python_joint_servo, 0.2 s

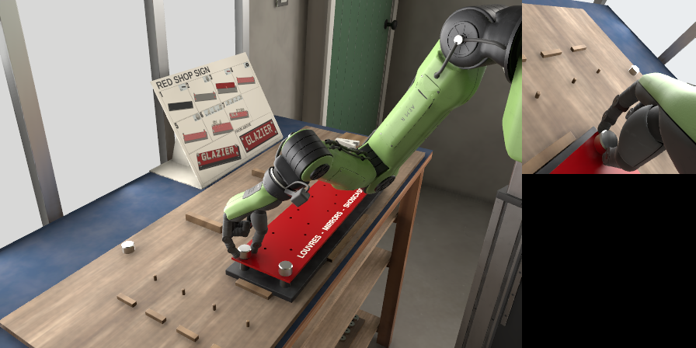R joints 1 28 123 -99 52, 440 -332 68, 0 0 -100, 70 -72 0, 5, tips 5 34 124, 24 62 125, 7 45 69, -10 42 62. Torso joints 739. Base. Camera 834 242 579, -53 -71 -45, -80 59 1
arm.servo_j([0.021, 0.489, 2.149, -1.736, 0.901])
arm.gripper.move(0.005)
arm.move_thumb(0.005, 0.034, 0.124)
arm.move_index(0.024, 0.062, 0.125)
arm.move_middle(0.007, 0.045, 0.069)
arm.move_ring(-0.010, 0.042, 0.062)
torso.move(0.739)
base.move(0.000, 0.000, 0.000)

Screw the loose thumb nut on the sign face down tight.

arm.servo_j([0.022, 0.488, 2.148, -1.738, 0.900])
arm.gripper.move(0.000)
arm.move_thumb(0.018, 0.045, 0.120)
arm.move_index(0.018, 0.051, 0.121)
